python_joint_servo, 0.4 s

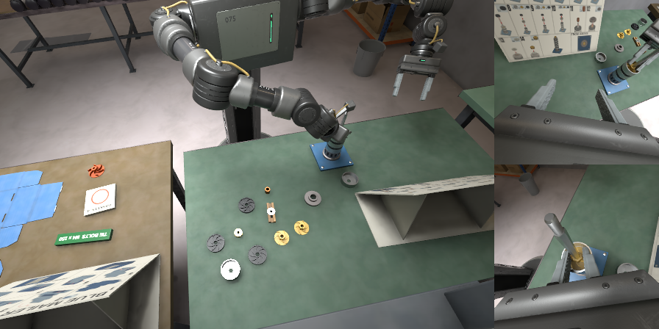R joints 94 -7 -112 74 -26 29 -106, 476 211 139, -28 65 -71, 92 40 0, 23. L joints 120 96 -113 120 -53 8 -96, 460 464 215, 58 -41 -71, -57 -82 0, 76. Torso joints 675. Base. Camera 961 -241 790, -57 13 -81, 29 95 -5
right.servo_j([1.647, -0.125, -1.958, 1.289, -0.445, 0.511, -1.847])
right.gripper.move(0.023)
left.servo_j([2.099, 1.670, -1.966, 2.097, -0.930, 0.141, -1.677])
left.gripper.move(0.076)
torso.move(0.675)
base.move(0.000, 0.000, 0.000)

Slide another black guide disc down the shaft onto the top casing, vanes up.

right.servo_j([1.701, 0.081, -1.897, 1.556, -0.473, 0.308, -1.695])
